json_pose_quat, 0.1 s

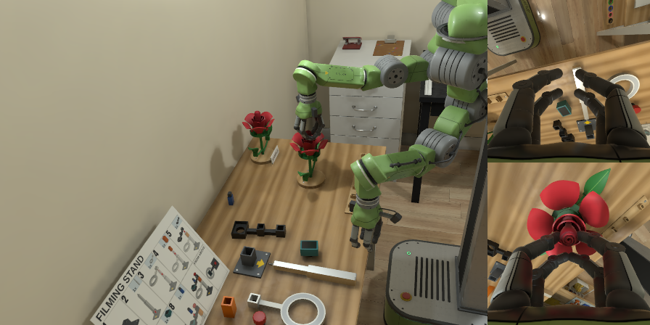R 541 48 227, 0 -1 -100, -75 -66 0, 20, tips 18 -18 147, 18 18 147, -18 5 142, -18 -6 143. L 282 496 164, 0 0 -100, 26 97 0, 18, tips 18 17 147, 18 -17 146, -18 -17 147, -18 17 147. Base. Camera 197 1406 1094, 35 -75 -56, -93 -33 -14
{"right": {"position": [0.541, 0.048, 0.227], "rotation": [0.003, 0.910, -0.415, 0.001], "gripper": 0.020, "thumb": [0.018, -0.018, 0.147], "index": [0.018, 0.018, 0.147], "middle": [-0.018, 0.005, 0.142], "ring": [-0.018, -0.006, 0.143]}, "left": {"position": [0.282, 0.496, 0.164], "rotation": [0.000, -0.132, -0.991, 0.002], "gripper": 0.018, "thumb": [0.018, 0.017, 0.147], "index": [0.018, -0.017, 0.146], "middle": [-0.018, -0.017, 0.147], "ring": [-0.018, 0.017, 0.147]}, "base": [0.000, 0.000, 0.000]}

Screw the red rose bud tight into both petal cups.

{"right": {"position": [0.545, 0.050, 0.227], "rotation": [0.002, 0.836, -0.548, 0.004], "gripper": 0.005, "thumb": [0.018, -0.001, 0.141], "index": [0.018, -0.004, 0.138], "middle": [-0.018, -0.003, 0.138], "ring": [-0.018, 0.003, 0.138]}}
